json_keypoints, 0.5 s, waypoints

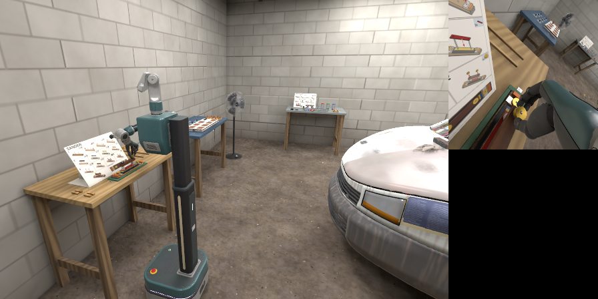R 450 -213 112, 0 0 -100, 10 -100 0, 19, tips 15 30 124, 24 64 125, 6 65 125, -10 42 56, -22 42 51. Base. Camera -759 1225 768, 29 -90 -33, -95 -30 0
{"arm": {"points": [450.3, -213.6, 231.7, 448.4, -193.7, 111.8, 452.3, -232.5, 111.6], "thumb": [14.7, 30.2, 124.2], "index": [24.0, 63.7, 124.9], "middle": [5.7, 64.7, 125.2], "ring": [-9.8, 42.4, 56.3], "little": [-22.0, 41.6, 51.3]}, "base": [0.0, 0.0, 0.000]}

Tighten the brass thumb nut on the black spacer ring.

{"arm": {"points": [449.8, -213.1, 231.0, 448.2, -200.8, 111.1, 449.9, -224.9, 111.0], "thumb": [16.6, 41.1, 120.7], "index": [22.6, 58.2, 123.4], "middle": [5.7, 59.0, 123.2], "ring": [-9.8, 42.6, 56.0], "little": [-21.5, 41.2, 51.7]}, "base": [0.0, 0.1, 0.000]}
